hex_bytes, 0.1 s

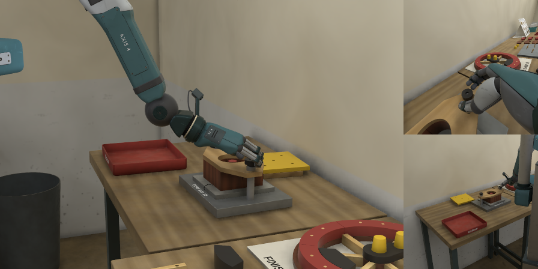R 109 380 1283, 56 65 52, 68 0 -74, 42, tips 15 18 124, 24 75 125, 6 75 125. Base. Camera 1361, 0 24 97, 100 0 0

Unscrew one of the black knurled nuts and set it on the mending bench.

7FE7FD8058008008008FA800800800800800800800800800800800800
